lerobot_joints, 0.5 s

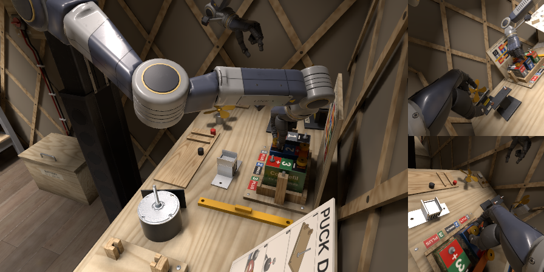R joints 10 64 -74 44 98 -79 -90, 521 -2 130, 0 0 -100, -44 90 0, 8, tips 14 32 124, 16 66 125, 6 43 72, -10 40 64, -21 39 57. L joints 20 99 131 116 -59 -116 -164, 364 347 260, 48 -21 -85, -78 35 -52, 31, tips 15 -15 125, 15 -78 125, 6 -43 74, -10 -41 66, -22 -39 59. Torso joints 711. Base. Camera 579 -625 574, -34 75 -57, 92 38 -5
{"right_j1.pos": 9.5, "right_j2.pos": 63.9, "right_j3.pos": -74.3, "right_j4.pos": 43.7, "right_j5.pos": 98.3, "right_j6.pos": -79.3, "right_j7.pos": -90.0, "right_grip.pos": 8, "right_thumb_x.pos": 14.4, "right_thumb_y.pos": 31.9, "right_thumb_z.pos": 124.4, "right_index_x.pos": 15.7, "right_index_y.pos": 66.4, "right_index_z.pos": 124.8, "right_middle_x.pos": 6.0, "right_middle_y.pos": 43.5, "right_middle_z.pos": 72.2, "right_ring_x.pos": -9.8, "right_ring_y.pos": 40.3, "right_ring_z.pos": 63.9, "right_little_x.pos": -21.2, "right_little_y.pos": 39.2, "right_little_z.pos": 57.2, "left_j1.pos": 20.4, "left_j2.pos": 98.7, "left_j3.pos": 130.9, "left_j4.pos": 115.8, "left_j5.pos": -59.1, "left_j6.pos": -115.6, "left_j7.pos": -164.0, "left_grip.pos": 32, "left_thumb_x.pos": 15.2, "left_thumb_y.pos": -15.1, "left_thumb_z.pos": 124.6, "left_index_x.pos": 15.0, "left_index_y.pos": -78.2, "left_index_z.pos": 125.5, "left_middle_x.pos": 6.1, "left_middle_y.pos": -43.3, "left_middle_z.pos": 74.2, "left_ring_x.pos": -9.8, "left_ring_y.pos": -40.6, "left_ring_z.pos": 65.7, "left_little_x.pos": -21.6, "left_little_y.pos": -38.7, "left_little_z.pos": 59.4, "t1.pos": 711.3, "forward.pos": 0.0, "left.pos": 0.0, "turn_left.pos": 0.0}

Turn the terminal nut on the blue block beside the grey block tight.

{"right_j1.pos": 27.6, "right_j2.pos": 55.8, "right_j3.pos": -82.7, "right_j4.pos": 75.3, "right_j5.pos": 70.0, "right_j6.pos": -53.1, "right_j7.pos": -24.9, "right_grip.pos": 0, "right_thumb_x.pos": 16.5, "right_thumb_y.pos": 45.7, "right_thumb_z.pos": 120.5, "right_index_x.pos": 16.5, "right_index_y.pos": 56.4, "right_index_z.pos": 122.4, "right_middle_x.pos": 6.0, "right_middle_y.pos": 43.5, "right_middle_z.pos": 67.4, "right_ring_x.pos": -9.7, "right_ring_y.pos": 40.3, "right_ring_z.pos": 59.6, "right_little_x.pos": -20.4, "right_little_y.pos": 39.7, "right_little_z.pos": 53.7, "left_j1.pos": 20.2, "left_j2.pos": 99.0, "left_j3.pos": 130.8, "left_j4.pos": 115.8, "left_j5.pos": -59.1, "left_j6.pos": -115.5, "left_j7.pos": -163.8, "left_grip.pos": 32, "left_thumb_x.pos": 15.1, "left_thumb_y.pos": -14.6, "left_thumb_z.pos": 124.6, "left_index_x.pos": 15.0, "left_index_y.pos": -78.0, "left_index_z.pos": 125.5, "left_middle_x.pos": 6.1, "left_middle_y.pos": -43.8, "left_middle_z.pos": 73.6, "left_ring_x.pos": -9.9, "left_ring_y.pos": -40.7, "left_ring_z.pos": 64.9, "left_little_x.pos": -21.3, "left_little_y.pos": -38.8, "left_little_z.pos": 58.6, "t1.pos": 710.1, "forward.pos": 0.1, "left.pos": 0.2, "turn_left.pos": 0.0}
